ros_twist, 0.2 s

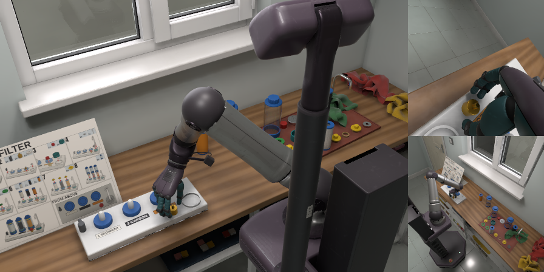R 394 248 857, 1 0 -100, -45 89 -1, 43, tips 15 18 124, 24 76 125, 6 76 125, -10 41 66, -22 39 59. Base. Camera -507 595 1868, 70 -37 -61, -49 -87 -4

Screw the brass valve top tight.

twist: {linear: {x: 0.000, y: -0.001, z: 0.003}, angular: {x: 0.00, y: 0.02, z: 0.54}}
gripper: {position: 0.044}
thumb: {thumb_x: 0.000, thumb_y: 0.000, thumb_z: 0.000}
index: {index_x: 0.000, index_y: 0.000, index_z: 0.000}
middle: {middle_x: 0.000, middle_y: 0.000, middle_z: 0.000}
ring: {ring_x: 0.000, ring_y: 0.000, ring_z: 0.000}
little: {little_x: 0.000, little_y: 0.000, little_z: 0.000}
cmd_vel: {linear: {x: 0.000, y: 0.000}, angular: {z: 0.00}}
